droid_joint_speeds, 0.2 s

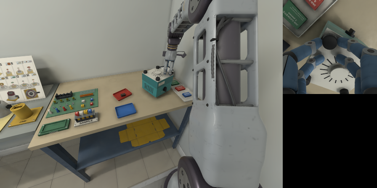R joints 22 33 80 0 67 -163, 891 -236 169, 0 0 -100, -78 63 0, 25, tips 18 -20 147, 18 21 147, -18 19 147, -18 -19 147. Torso joints 319. Base. Head -19 39. Camera 321 162 503, 74 -26 -63, -33 -94 0

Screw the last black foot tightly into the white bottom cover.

[0.02, 0.04, -0.06, 0.00, 0.03, 0.95, 0.83, 0.000, 0.010, -0.004, 0.000, -0.009, -0.006, 0.000, -0.023, -0.008, 0.000, 0.023, -0.008, 0.000, 0.000, 0.000, 0.00, 0.00, 0.00]
